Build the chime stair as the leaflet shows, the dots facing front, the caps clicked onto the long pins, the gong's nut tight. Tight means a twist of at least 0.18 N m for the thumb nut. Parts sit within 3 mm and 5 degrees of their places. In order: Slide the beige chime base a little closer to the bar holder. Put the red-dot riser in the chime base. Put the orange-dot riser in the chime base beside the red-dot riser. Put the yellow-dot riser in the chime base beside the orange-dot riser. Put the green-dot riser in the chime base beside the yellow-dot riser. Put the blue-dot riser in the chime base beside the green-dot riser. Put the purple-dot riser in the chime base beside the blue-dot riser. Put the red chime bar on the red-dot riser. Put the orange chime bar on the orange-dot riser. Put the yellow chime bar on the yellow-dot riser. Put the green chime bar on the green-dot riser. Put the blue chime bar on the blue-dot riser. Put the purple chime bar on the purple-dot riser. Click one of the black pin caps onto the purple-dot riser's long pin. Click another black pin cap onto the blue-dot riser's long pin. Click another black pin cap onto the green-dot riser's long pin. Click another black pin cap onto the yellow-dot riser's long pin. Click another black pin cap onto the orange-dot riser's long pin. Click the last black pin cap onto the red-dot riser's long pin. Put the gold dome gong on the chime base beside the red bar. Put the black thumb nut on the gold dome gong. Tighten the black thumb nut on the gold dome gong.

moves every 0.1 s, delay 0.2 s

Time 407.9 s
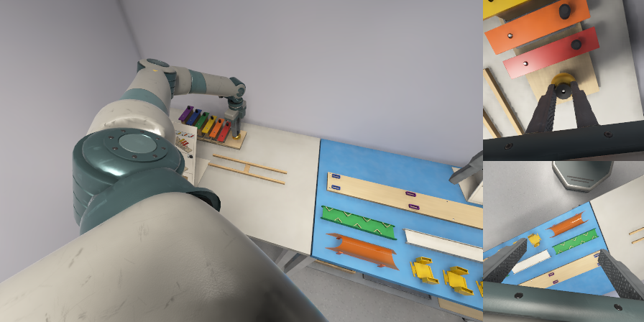C552 R605573282500600500438500578128e639515205 L493682434500600500549500587026e437575382 E551552

L499498499
L499491499
L499479499
L500462499
L500447499
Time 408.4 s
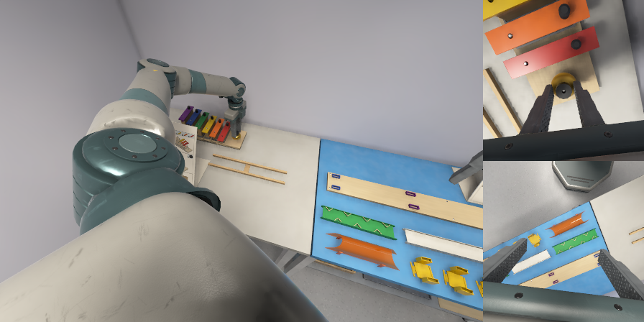C552 R605573282500600500438500578128e639515205 L493681434500600500549500587036e436574382 E551552

L500442498
L500447498
L500460498500500500540
L500473499500500500540
L500484499500500500532
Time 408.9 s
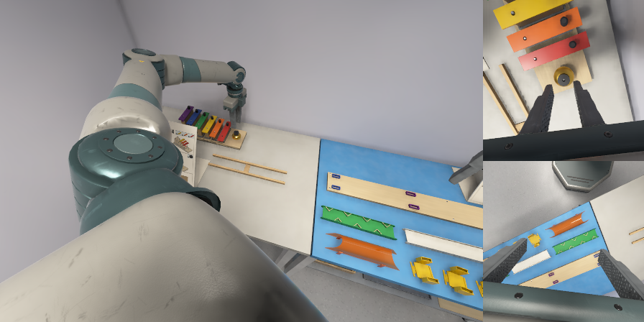C552 R605573282500600500438500578128e639515205 L493662434500600500549500587036e431567382 E551552

hold
hold
hold
hold
hold
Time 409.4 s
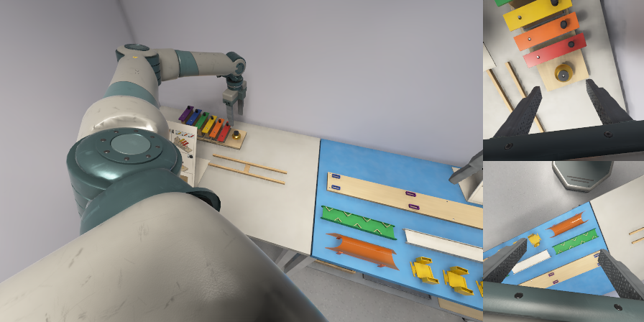C552 R605573282500600500438500578128e639515205 L493657434500600500549500587080e430565382 E551552

hold
hold
hold
hold
hold
